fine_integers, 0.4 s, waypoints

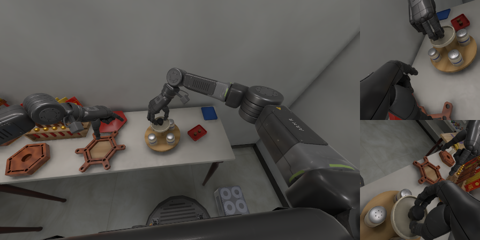R 476 48 168, 0 0 -100, -34 94 0, 31, tips 15 24 125, 24 70 126, 6 70 125, -10 40 66, -22 39 59. L 425 258 203, 0 0 -100, -74 67 0, 72, tips 15 12 123, 16 -106 124, 7 -44 74, -10 -40 66, -22 -39 60. Base. Head -6 50. Camera 73 -6 654, 63 -6 -78, -10 -99 0
47596,4819,16810,5479,-30934,49,3147,1519,2350,12450,2366,6973,12554,621,7020,12509,-978,3991,6599,-2156,3946,5910,42525,25806,20269,-12729,28695,-6,7224,1493,1246,12288,1551,-10564,12362,652,-4393,7441,-1006,-4003,6612,-2159,-3864,5978,0,0,0,-1002,8764

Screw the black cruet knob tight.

47492,4971,16778,10361,-29699,1,1226,1553,3122,12267,2366,6490,12454,620,6549,12408,-982,3989,6562,-2131,3941,5851,42530,25899,20265,-12731,28695,-23,7185,1559,1231,12359,1556,-10568,12361,653,-4394,7452,-1021,-4006,6551,-2134,-3865,5981,0,-3,-1,-993,8745
